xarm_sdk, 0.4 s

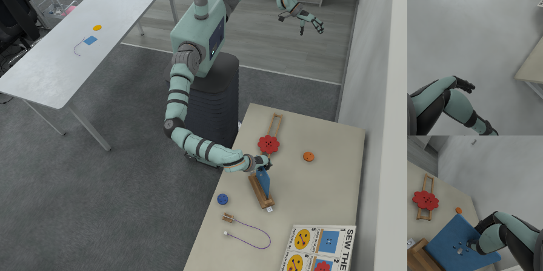R 488 -513 201, 17 3 -99, 71 69 14, 0, tips 12 33 104, 17 46 105, 4 46 103. L 499 237 301, 41 -9 -91, -89 19 -42, 81, tips 13 10 103, 18 -89 104, 3 -90 105. Base. Camera 549 -959 1149, -31 45 -84, 91 40 -12
right.set_servo_cartesian([487.6, -513.1, 200.6, 171.7, 5.1, 133.1])
right.set_gripper_position(0)
right.move_thumb(12.3, 33.4, 103.6)
right.move_index(17.2, 45.6, 104.5)
right.move_middle(4.2, 45.5, 103.0)
left.set_servo_cartesian([498.8, 237.1, 300.6, -155.1, -0.1, -102.3])
left.set_gripper_position(850)
left.move_thumb(12.8, 10.3, 103.3)
left.move_index(17.8, -89.0, 104.3)
left.move_middle(3.4, -89.5, 105.3)
base.move(0.0, 0.0, 0.0)

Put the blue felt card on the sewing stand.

right.set_servo_cartesian([486.4, -512.1, 186.9, 171.8, 5.2, 133.1])
right.move_thumb(13.1, 46.3, 98.6)
right.move_index(17.0, 40.7, 102.8)
right.move_middle(4.2, 40.8, 100.8)
left.set_servo_cartesian([498.9, 237.3, 300.5, -155.0, -0.3, -102.3])
left.move_thumb(12.7, 10.2, 103.3)
left.move_middle(3.4, -89.4, 105.3)
base.move(0.1, 0.1, 0.0)
